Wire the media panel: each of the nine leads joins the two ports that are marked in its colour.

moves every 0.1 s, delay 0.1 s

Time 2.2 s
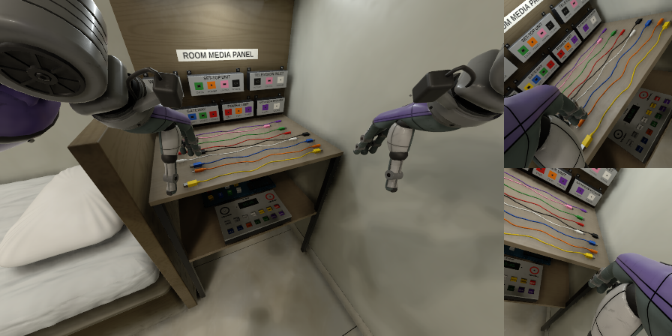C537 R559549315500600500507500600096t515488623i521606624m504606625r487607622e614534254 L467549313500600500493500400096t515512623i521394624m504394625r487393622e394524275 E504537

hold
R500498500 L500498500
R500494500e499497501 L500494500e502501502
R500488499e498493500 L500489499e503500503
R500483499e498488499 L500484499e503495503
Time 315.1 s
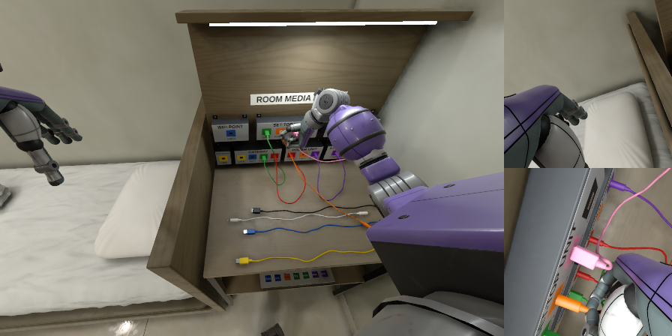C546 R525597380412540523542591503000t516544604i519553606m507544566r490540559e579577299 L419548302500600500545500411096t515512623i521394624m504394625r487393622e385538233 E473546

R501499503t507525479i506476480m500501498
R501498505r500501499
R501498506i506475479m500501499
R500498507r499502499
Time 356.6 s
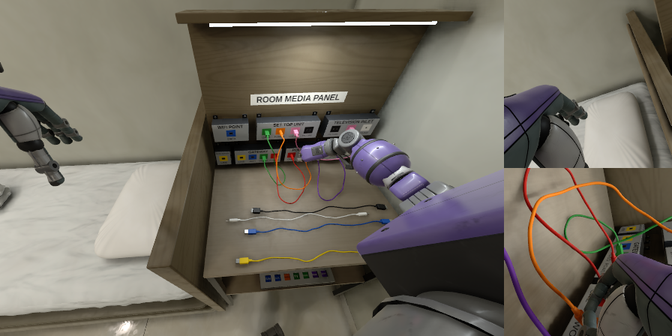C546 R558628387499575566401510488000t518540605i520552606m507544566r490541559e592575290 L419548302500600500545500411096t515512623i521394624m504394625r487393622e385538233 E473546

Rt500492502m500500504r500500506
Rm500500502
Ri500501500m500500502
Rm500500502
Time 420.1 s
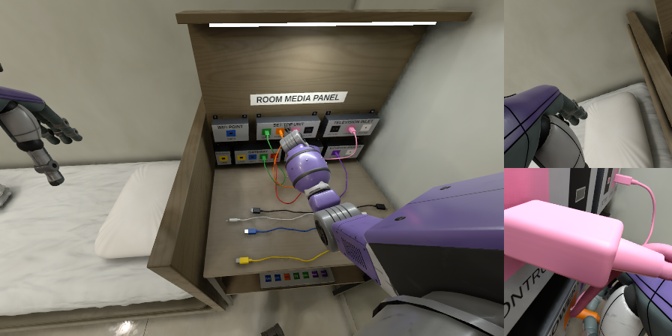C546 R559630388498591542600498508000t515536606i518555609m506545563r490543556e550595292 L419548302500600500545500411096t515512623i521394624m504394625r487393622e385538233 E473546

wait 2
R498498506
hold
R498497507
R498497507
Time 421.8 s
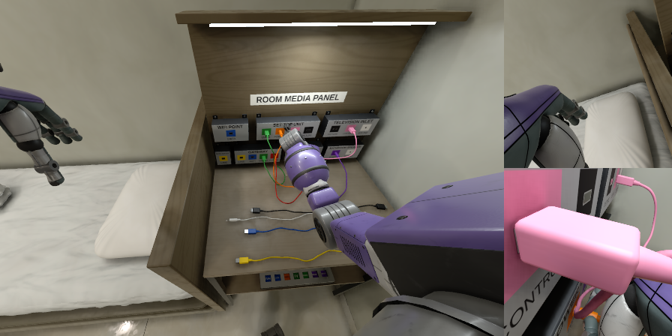C546 R558630389499591541600498508000t515536606i518556609m506545563r490543556e549594294 L419548302500600500545500411096t515512623i521394624m504394625r487393622e385538233 E473546

R499499501
R500500499
hold
hold
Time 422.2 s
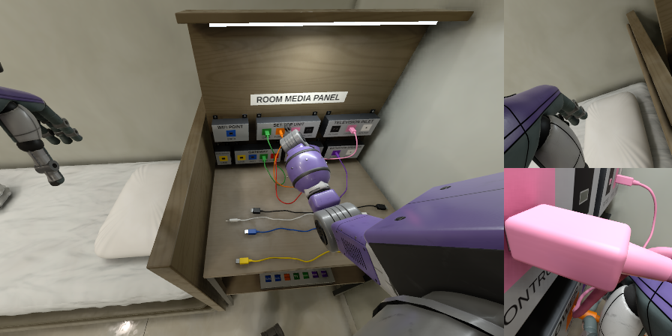C546 R559630388498591542600498508000t516536607i518555609m506545563r490543556e550595292 L419548302500600500545500411096t515512623i521394624m504394625r487393622e385538233 E473546

Rt504520487i505479485m500501499
Rt504516490i504483488m500501498r500501499
Rt503512494i503487492
R500500499m501500500
Rm500500501
R500500499
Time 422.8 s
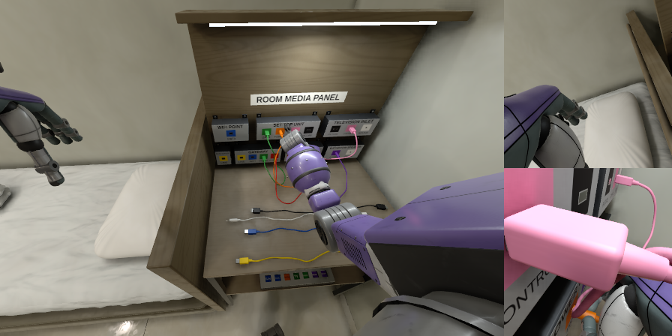C546 R559630388498591542600498508000t517535607i518555609m507546561r490544555e550595292 L419548302500600500545500411096t515512623i521394624m504394625r487393622e385538233 E473546

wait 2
R500500500t502511494i503489493m500499502r500499502
Rt501505497i501496496m500499505r500498504
Rt501498500i500505498m500498509r500497509
Rt501495501i500508499m500499506r500499507
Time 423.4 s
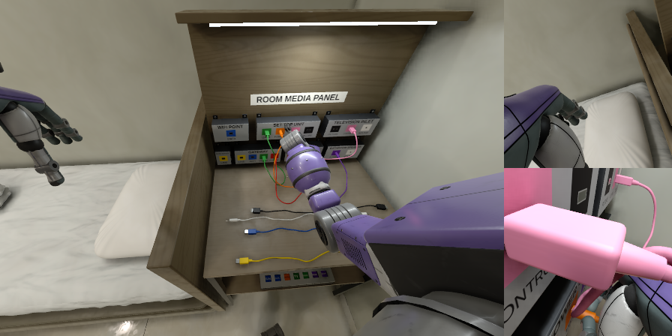C546 R559630388498591542600498508000t517535607i518556609m506544565r490542558e550595292 L419548302500600500545500411096t515512623i521394624m504394625r487393622e385538233 E473546

Ri499508499r500499506
Rt500496500i499505500m500500502r500499504
Rt500499499i500501500m500500504
Rm500500504
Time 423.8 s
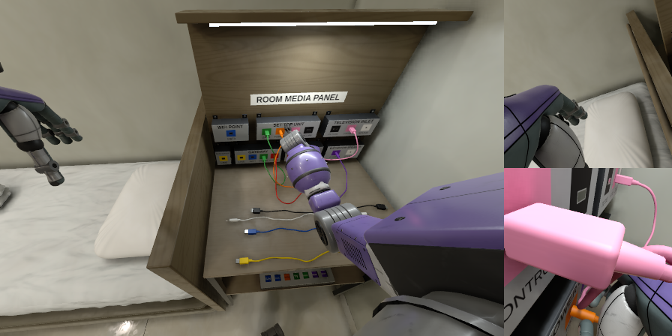C546 R559630388498591542600498508009t518530607i518564608m506544571r490540566e550595292 L419548302500600500545500411096t515512623i521394624m504394625r487393622e385538233 E473546

Ri500499500
hold
R500499500e504499501
R501494494
R501490486
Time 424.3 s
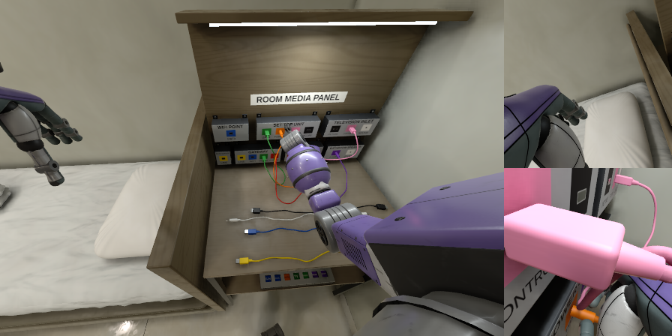C546 R559629388498591542600498508008t518530606i518563608m506544574r490540566e551595292 L419548302500600500545500411096t515512623i521394624m504394625r487393622e385538233 E473546

R502490474504500500500
R502492465508500501500
R503496459509500501500
R503497457509500501500
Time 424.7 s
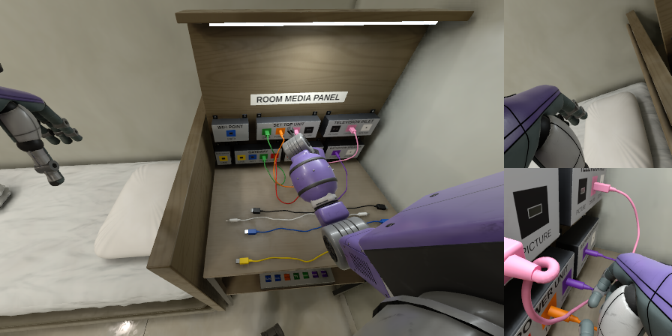C546 R560625376497587549600498508008t518530606i518563608m506544574r490540566e557602277 L419548302500600500545500411096t515512623i521394624m504394625r487393622e385538233 E473546

R503498457e515512456
R503498457502500500500e514508461
R503498462e511505467
R503499466e508504470
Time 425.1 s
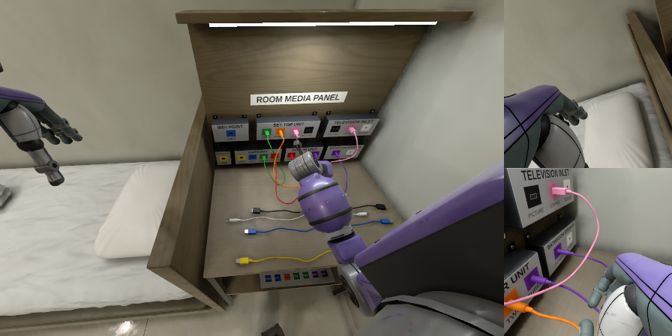C546 R561624361497584555600498508008t518530606i518563608m506544574r490540566e561606264 L419548302500600500545500411096t515512623i521394624m504394625r487393622e385538233 E473546

R502499474e506502477
R501499480e505501483
R501499489
hold
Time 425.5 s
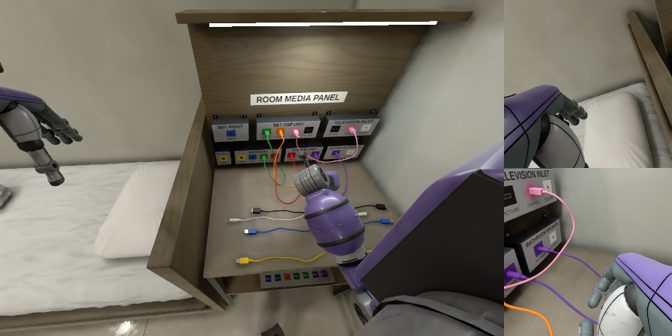C546 R562623350497584554600498508008t518530606i518563608m506544574r490540566e564607254 L419548302500600500545500411096t515512623i521394624m504394625r487393622e385538233 E473546

hold
hold
R507492501497497498500t499494500i499506500
R514484503493494496500t499493501i499507500
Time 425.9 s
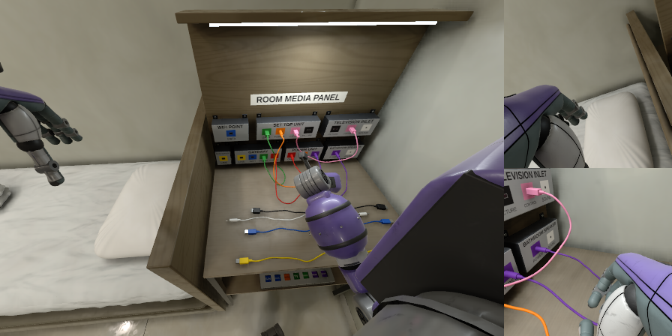C546 R562622348497585553599497510010t517529606i518564608m506544574r490540566e565607254 L419548302500600500545500411096t515512623i521394624m504394625r487393622e385538233 E473546

R523478503489490494500t499495500
R527479502487488493500t500498500
R530482500487487492500
R529487499487487492500
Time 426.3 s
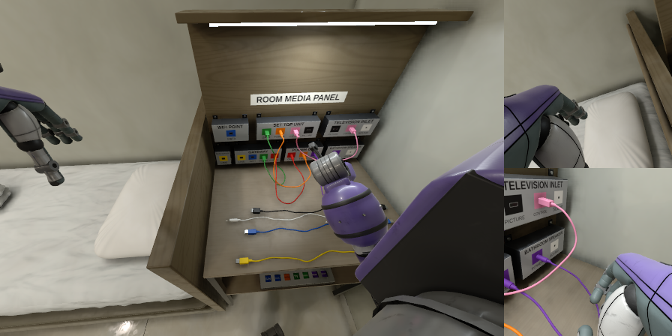C546 R571615349498592540597492524018t517524607i517570608m506544574r490540566e572604258 L419548302500600500545500411096t515512623i521394624m504394625r487393622e385538233 E473546

R528492497487487492500e531483504
R526495497487487492500
R525498496487487492500
R523500496488487492500
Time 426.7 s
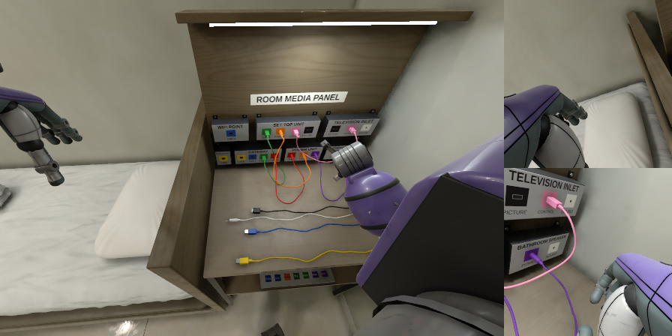C546 R583612347503597523589487543018t517524607i517570608m506544574r490540566e585597260 L419548302500600500545500411096t515512623i521394624m504394625r487393622e385538233 E473546

R523502495489486491500
R522503494489486491500
R521504494489486491500
R520505495490486490500
